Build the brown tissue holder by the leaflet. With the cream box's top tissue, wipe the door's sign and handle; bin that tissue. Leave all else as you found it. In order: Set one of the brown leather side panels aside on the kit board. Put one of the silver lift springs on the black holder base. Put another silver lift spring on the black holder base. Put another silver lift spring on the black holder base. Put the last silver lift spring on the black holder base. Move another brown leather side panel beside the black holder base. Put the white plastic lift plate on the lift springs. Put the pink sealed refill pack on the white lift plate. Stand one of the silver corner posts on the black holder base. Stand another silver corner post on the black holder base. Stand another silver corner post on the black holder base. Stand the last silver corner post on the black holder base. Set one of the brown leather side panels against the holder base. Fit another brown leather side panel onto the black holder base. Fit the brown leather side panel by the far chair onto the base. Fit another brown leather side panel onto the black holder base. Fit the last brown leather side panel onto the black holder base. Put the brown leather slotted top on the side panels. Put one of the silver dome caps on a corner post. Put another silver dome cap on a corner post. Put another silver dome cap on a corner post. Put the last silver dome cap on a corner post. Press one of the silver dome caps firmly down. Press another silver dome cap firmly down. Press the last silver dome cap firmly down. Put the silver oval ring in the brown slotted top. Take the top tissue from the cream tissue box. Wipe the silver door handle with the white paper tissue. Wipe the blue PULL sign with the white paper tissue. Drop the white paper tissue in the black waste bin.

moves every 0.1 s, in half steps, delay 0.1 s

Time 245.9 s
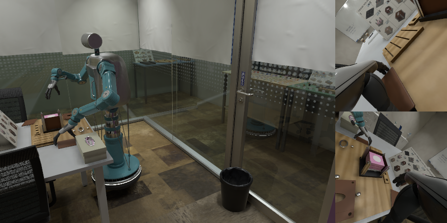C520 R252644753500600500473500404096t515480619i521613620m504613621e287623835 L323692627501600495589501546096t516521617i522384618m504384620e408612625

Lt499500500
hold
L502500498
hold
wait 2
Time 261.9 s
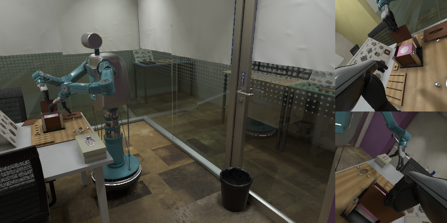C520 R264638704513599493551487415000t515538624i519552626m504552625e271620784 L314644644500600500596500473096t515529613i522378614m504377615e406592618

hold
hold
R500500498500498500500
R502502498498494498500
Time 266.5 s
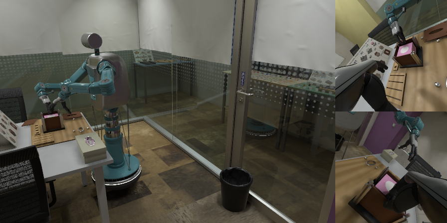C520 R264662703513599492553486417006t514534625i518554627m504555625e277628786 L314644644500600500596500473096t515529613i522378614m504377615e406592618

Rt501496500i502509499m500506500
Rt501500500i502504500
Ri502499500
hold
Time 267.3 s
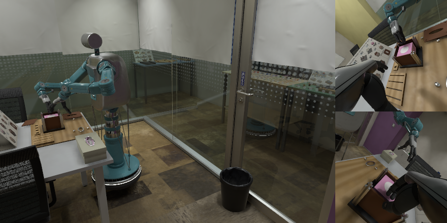C520 R264659703513599492553486417017t515531625i521563625m504562625e276627786 L314644644500600500596500473096t515529613i522378614m504377615e406592618

R500442502
R500444500e490486495
R500452500e494488492
R500470500
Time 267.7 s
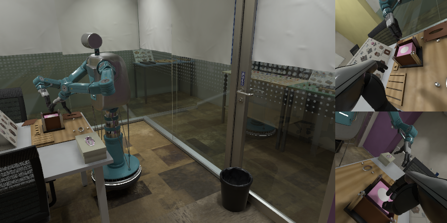C520 R264647703513599492553486417017t515531625i521563625m504562625e273624786 L314644644500600500596500473096t515529613i522378614m504377615e406592618

hold
hold
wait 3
R502500498
R508498494496500498500
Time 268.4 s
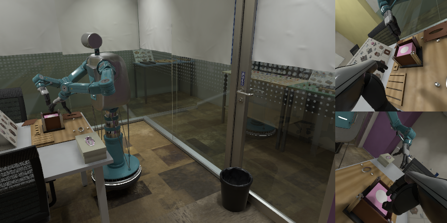C520 R264645703513599492553486417017t515531625i521563625m504562625e273623785 L314644644500600500596500473096t515529613i522378614m504377615e406592618

R515494485490500495500e500504504
R523490479483498491500e500504508
R529486472479498487500e502504508
R536482468475498481500e504506508
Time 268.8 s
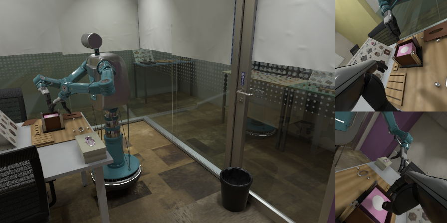C520 R268643699517597484553477419017t515531625i521563625m504562625e273623785 L314644644500600500596500473096t515529613i522378614m504377615e406592618

R542476464471500478500e505508510
R542468460467504474500e507508512
R544462458464506470500e507510514
R540458460464510464500e507510514
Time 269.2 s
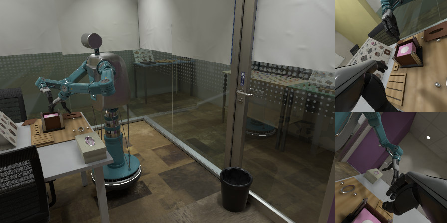C520 R277637690533587463546451426017t515531625i521563625m504562625e274625787 L314644644500600500596500473096t515529613i522378614m504377615e406592618

R532456460466516458500e509512516
R522452463467524454500e511512517
R508456466471530452500e511514519
R488466469477536447500e511514519
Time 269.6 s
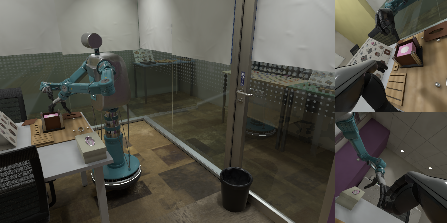C520 R284625680550558436511422438016t515531625i521563625m504562625e276627791 L314644644500600500596500473096t515529613i522378614m504377615e406592618

R468478472485542447500e509512520
R451492477493548448500e507510520
R433506484501552452500e505506522
R418520495510556457500e503502522
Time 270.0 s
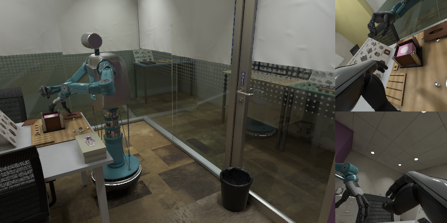C520 R274622674542536417462424448016t515531625i521563625m504562625e277629796 L314644644500600500596500473096t515529613i522378614m504377615e406592618

R406530507518558465500
R399534522525558473500
R396534536529556480500e489488525
R399530550535554486500e489486525
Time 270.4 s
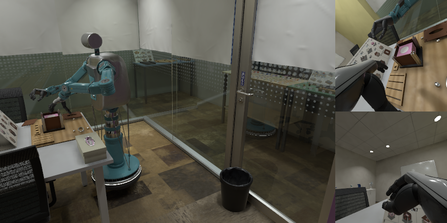C520 R252629678514544411428443460016t515531625i521563625m504562625e275627801 L314644644500600500596500473096t515529613i522378614m504377615e406592618

R407528561541550490500e487482525
R420524573544544492500e485476525
R434524580546540491500e485476525
R449524587547534489500e485476523
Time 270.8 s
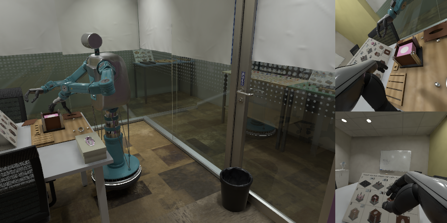C520 R233636694491569428413460472016t515531625i521563625m504562625e273623806 L314644644500600500596500473096t515529613i522378614m504377615e406592618

R463522590547528487500e487476523
R479520589547522487500e489476521
R491518589547518487500e489478519
R501516586545514485500e489480517
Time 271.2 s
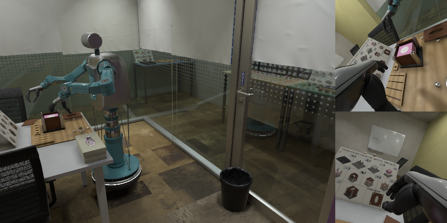C520 R228641714489590458406477476016t515531625i521563625m504562625e270618811 L314644644500600500596500473096t515529613i522378614m504377615e406592618

R509512582543510486500e491480517
R512506577539506486500e493480514
R516502571535504486500e495484512
R517500563531504486500e494486508
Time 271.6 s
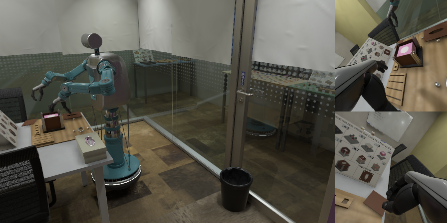C520 R231643730496598482403492477016t515531625i521563625m504562625e269615814 L314644644500600500596500473096t515529613i522378614m504377615e406592618

R517498553527502488500e494488506
R514496543524500491500e496490506
R512498533518500493500
R507498524512500495500
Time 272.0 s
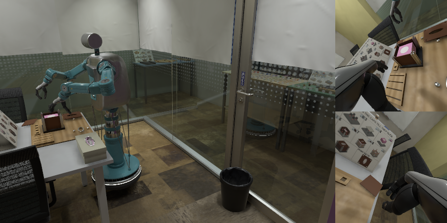C520 R235643741504600501403504478016t515531625i521563625m504562625e268612817 L314644644500600500596500473096t515529613i522378614m504377615e406592618

R505498514508500496500
hold
R500500500
hold
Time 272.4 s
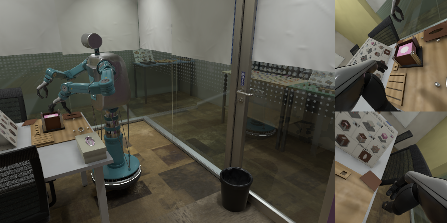C520 R236643744506600506403507478016t515531625i521563625m504562625e268611817 L314644644500600500596500473096t515529613i522378614m504377615e406592618

hold
R491502486t500495500i500505500m500505500
R482508473t500490500i500510500m500511500
R471536454t500485500i500515500m500515500
R461564440t500483500i500517500m500517500
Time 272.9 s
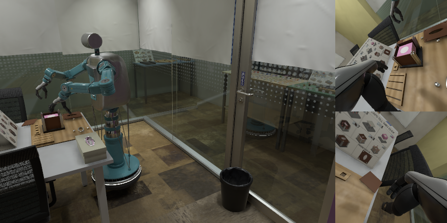C520 R234643741506600506403507478025t515527625i521567625m504567625e267612814 L314644644500600500596500473096t515529613i522378614m504377615e406592618

R456580434500500502500t500482500i500518500m500518500
R454582434t500481500i500518500m500518500
R449582445t500481500i500518500m500518500
R442582459t500482498i500514500m500518500
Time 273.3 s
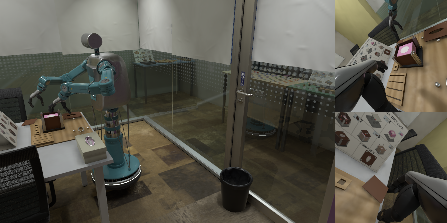C520 R224661727506600506403508478075t515502625i521592626m504592626e268618797 L314644644500600500596500473096t515529613i522378614m504377615e406592618

R431580484t500487497i500512497m500514499
R424572506
R435560518
R453548515m500501499
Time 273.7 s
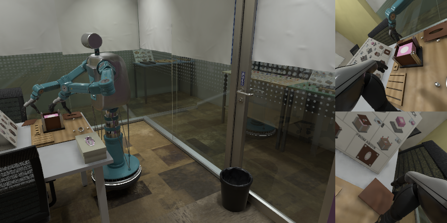C520 R209677725506600507403508478096t515487623i521603625m504608625e269619788 L314644644500600500596500473096t515529613i522378614m504377615e406592618

R474528509
hold
hold
hold
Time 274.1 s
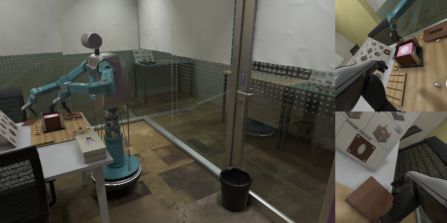C520 R205681726506600506403507478096t515486622i521603625m504609624e270619786 L314644644500600500596500473096t515529613i522378614m504377615e406592618

R498514504494500500500t500498499i500506497m500501499
R496528508488502499500m500502499
R496532508488502499500
R498530506492500498500t500499499
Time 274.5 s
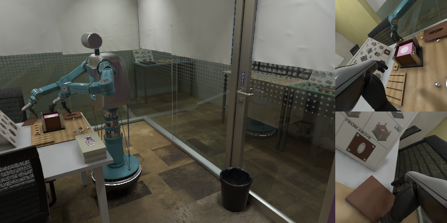C520 R204684727506600502403506478096t515485622i521605624m504609623e270620788 L314644644500600500596500473096t515529613i522378614m504377615e406592618

R500526502
R500520500
R500512500
R500504500
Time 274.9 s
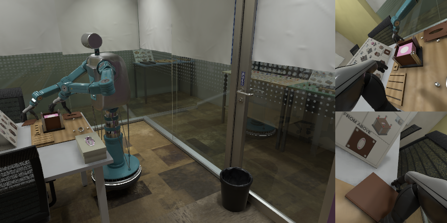C520 R204690727507600498403506478096t515484621i521605624m504610623e272622787 L314644644500600500596500473096t515529613i522378614m504377615e406592618

hold
hold
Rt500501501i501496501m500497501
Rt500507503i501494501m500492502
Rt500502501i500498501m501500500
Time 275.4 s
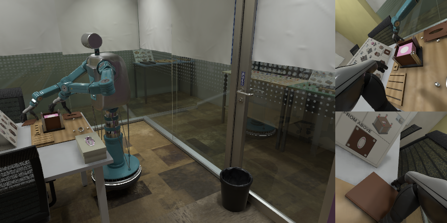C520 R204690727507600498403506478096t515484621i521601626m504609624e272622787 L314644644500600500596500473096t515529613i522378614m504377615e406592618

Rt500503501i500501500m500501500
Rt500506501i500499500m500501500
Rt500508502i500496501m500498501
Rm500498500
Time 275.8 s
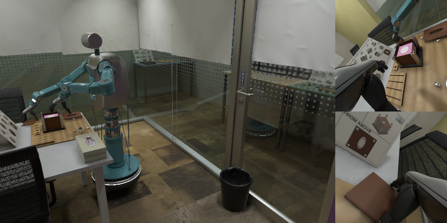C520 R204690727507600498403506478096t515489623i521600626m504608624e272622787 L314644644500600500596500473096t515529613i522378614m504377615e406592618

Rt500512503i500489500m500492501
hold
Rt500512503i500488500m500493501
Rt501510503i500492501m500497501
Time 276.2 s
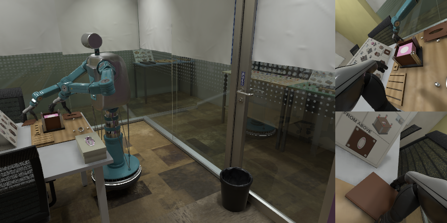C520 R204690727506600498403506478094t515491623i521597626m504601625e272622787 L314644644500600500596500473096t515529613i522378614m504377615e406592618

Rt500508502i500496500m500499500
Rt500504501i500499500m500501500
Rt500504501
Rt500503501i500500501
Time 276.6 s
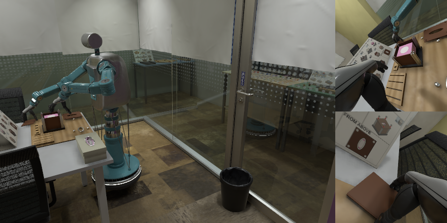C520 R204689727506600498403506478089t515492624i521593626m504600625e272622787 L314644644500600500596500473096t515529613i522378614m504377615e406592618

Rt500502500i499500500
R500504502t500501500i500499500
R500500502t500499500i500500499
R500498502i500501500m500501500
R500496500t500498500i500503500m500502500
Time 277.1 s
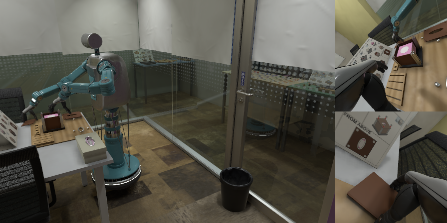C520 R204689727506600498403506478091t515491624i521594625m504600625e271622787 L314644644500600500596500473096t515529613i522378614m504377615e406592618

R500486500t500498499i500503500m500503500e492490508
R498474500t500495498i500507500m500506500
R498470500t500492496i500514496m500509497
R502472500t500494498m500507498
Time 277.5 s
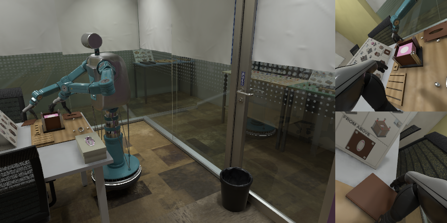C520 R204686727506600498403506478096t515489623i521598626m504603626e270620789 L314644644500600500596500473096t515529613i522378614m504377615e406592618

R500482500t500497499i500507497m500504498
R500494500
hold
hold
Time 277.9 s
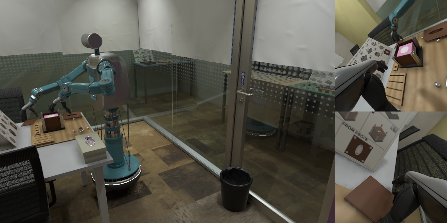C520 R204683727507600498403506478096t515483621i521610622m504610623e270620790 L314644644500600500596500473096t515529613i522378614m504377615e406592618

Rt500504502i500498502m500497502
Rt500510503i500493503m500492502
Rt500513503i500488503m500488502
Rt500511502i500488502m500489501
Rt500505501i500492501m500488501
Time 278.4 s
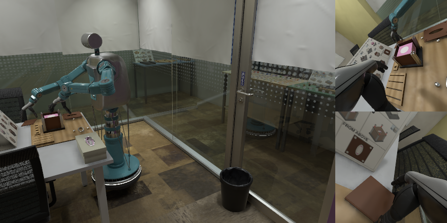C520 R204683727507600498403506478096t515492624i521603625m504603625e270620790 L314644644500600500596500473096t515529613i522378614m504377615e406592618

Rt500501500i500491500m500488500
Rt500502500i500488500m500489500
Rt500508500i500488500m500488500
Rt500512500i500488500m500488500
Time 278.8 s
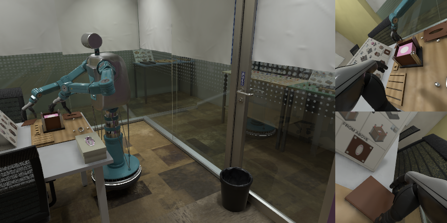C520 R204683727507600498403506478074t515498625i521587625m504587626e270620790 L314644644500600500596500473096t515529613i522378614m504377615e406592618

Rt500511500i500488500m500488500
Rt500510500i500488500m500487500
Rt500510500i500488500m500487500
Rt500510500i500493500m500494500
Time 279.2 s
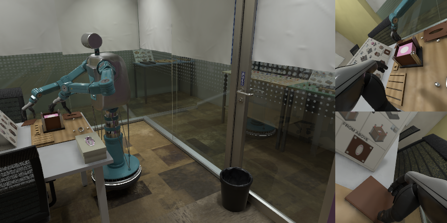C520 R204683727507600498403506478049t515510625i521574625m504573626e270620790 L314644644500600500596500473096t515529613i522378614m504377615e406592618

Rt500511500i500494500m500495500
Rt500511500
Rt500501500i500499500
Rt501506499i500494499m500497499
